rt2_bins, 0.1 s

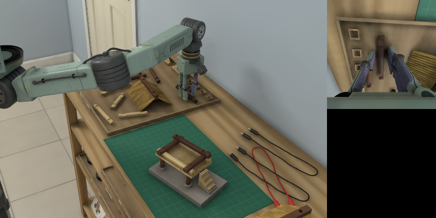R 819 -109 25, 0 -1 -100, -100 -5 0, 32. Base. Camera 159 -1139 779, 39 73 -56, 88 -47 1

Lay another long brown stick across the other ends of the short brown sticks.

0 128 128 128 128 128 128 254 128 128 128
